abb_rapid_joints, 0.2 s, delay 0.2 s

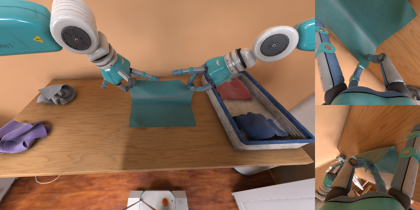R joints 59 50 -87 95 84 -20 -142, 483 -119 104, 27 64 -72, -91 -6 -40, 0, tips 0 -5 121, 98 0 106, 0 9 122, -97 0 107. L joints 49 36 -66 101 -138 67 -108, 473 95 106, 37 -24 -90, -93 -1 -38, 0, tips 0 3 120, 98 0 107, 0 -8 121, -99 0 106. Torso joints 632. Base. Head 0 48. Camera 155 0 354, 67 0 -74, 0 -100 0
T_ROB_R: MoveAbsJ [58.9,50.4,-86.8,94.5,84.1,-19.9,-142.1], vmax, fine, tool0;
T_ROB_R: g_MoveTo 0.0;
T_ROB_R: Set_thumb [0.0,-4.7,121.4];
T_ROB_R: Set_index [98.5,0.0,106.4];
T_ROB_R: Set_middle [0.0,8.7,122.1];
T_ROB_R: Set_ring [-97.4,0.0,106.8];
T_ROB_L: MoveAbsJ [49.3,35.8,-66.3,101.2,-138.2,67.0,-107.8], vmax, fine, tool0;
T_ROB_L: g_MoveTo 0.0;
T_ROB_L: Set_thumb [0.0,2.7,120.2];
T_ROB_L: Set_index [98.3,0.0,106.6];
T_ROB_L: Set_middle [0.0,-7.8,121.3];
T_ROB_L: Set_ring [-98.9,0.0,105.9];
Set_torso [631.6];
Set_base [0.0,0.0,0.0];
Set_head [0.0,48.0];

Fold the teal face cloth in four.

T_ROB_R: MoveAbsJ [55.5,50.7,-85.8,102.1,54.7,-26.6,-125.3], vmax, fine, tool0;
T_ROB_R: Set_thumb [0.0,2.2,117.2];
T_ROB_R: Set_index [99.0,0.0,105.5];
T_ROB_R: Set_middle [0.0,-2.2,116.2];
T_ROB_R: Set_ring [-98.3,0.0,105.8];
T_ROB_L: MoveAbsJ [45.5,34.8,-70.3,107.4,-152.1,71.1,-99.6], vmax, fine, tool0;
T_ROB_L: Set_thumb [0.0,-2.2,117.1];
T_ROB_L: Set_index [98.7,0.0,106.5];
T_ROB_L: Set_middle [0.0,2.0,115.9];
T_ROB_L: Set_ring [-99.3,0.0,105.6];
Set_base [-0.1,0.0,0.0];
Set_head [0.1,48.0];
